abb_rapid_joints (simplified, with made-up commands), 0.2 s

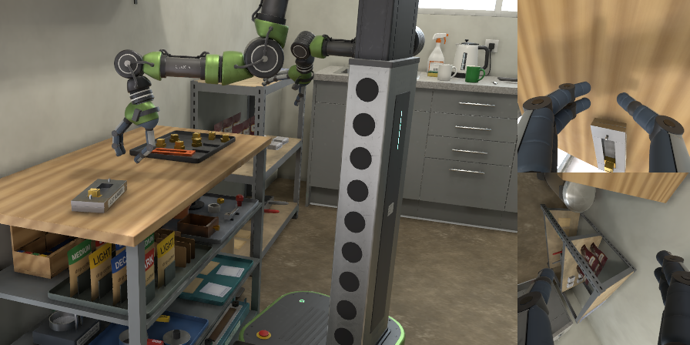R joints -3 -34 125 -33 -82 -14, 370 -295 167, 75 -19 -63, 61 58 54, 126, tips 0 -75 146, 12 74 147, -12 74 147. L joints 35 2 89 -9 -111 -18, 405 460 72, 28 15 -95, -91 -28 -32, 33, tips 0 26 146, 12 -25 147, -12 -24 147. Torso joints 789. Base. Camera -626 1486 450, 50 -82 -28, -85 -53 4
T_ROB_R: MoveAbsJ [-3.2,-33.9,125.0,-32.5,-82.0,-13.6], v10, fine, tool0;
T_ROB_R: g_MoveTo 126.1;
T_ROB_R: Set_thumb [0.0,-74.9,145.6];
T_ROB_R: Set_index [11.5,73.7,146.7];
T_ROB_R: Set_middle [-11.5,73.7,146.7];
T_ROB_L: MoveAbsJ [34.8,2.2,88.9,-9.3,-110.9,-17.5], v10, fine, tool0;
T_ROB_L: g_MoveTo 33.1;
T_ROB_L: Set_thumb [0.0,25.7,145.8];
T_ROB_L: Set_index [11.5,-24.8,146.5];
T_ROB_L: Set_middle [-11.5,-24.1,146.7];
Set_torso [788.8];
Set_base [0.0,0.0,0.0];

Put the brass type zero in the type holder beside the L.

T_ROB_R: Set_thumb [0.0,-74.8,145.6];
T_ROB_R: Set_index [11.5,73.6,146.7];
T_ROB_R: Set_middle [-11.5,73.6,146.8];
T_ROB_L: MoveAbsJ [27.2,0.4,90.7,1.2,-110.8,-5.3], v300, fine, tool0;
T_ROB_L: g_MoveTo 32.8;
T_ROB_L: Set_thumb [0.0,25.8,145.7];
T_ROB_L: Set_index [11.5,-25.0,146.6];
T_ROB_L: Set_middle [-11.5,-23.9,146.7];
Set_base [0.1,0.0,0.0];
